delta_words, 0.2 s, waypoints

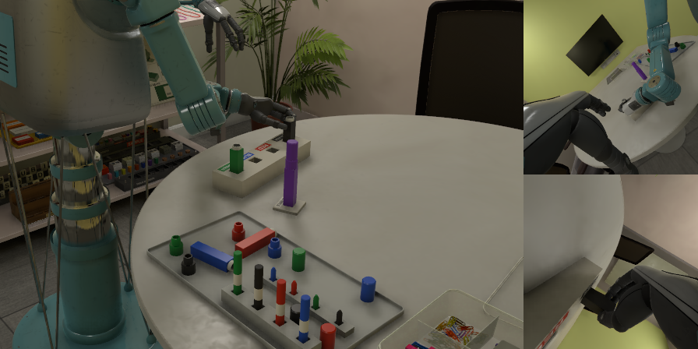R 80 657 1602, 78 25 -57, 58 3 81, 19, tips 15 29 124, 20 63 125, 4 63 125. L -97 513 1802, 19 97 -17, -71 26 66, 96, tips 15 12 123, 21 -106 124, 4 -106 125. Base. Camera 747, 1 45 89, 100 -2 0

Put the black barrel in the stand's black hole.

R down 1 tipaway 0 open 1t500499500i500501500m500501500 L right 0 B500500500
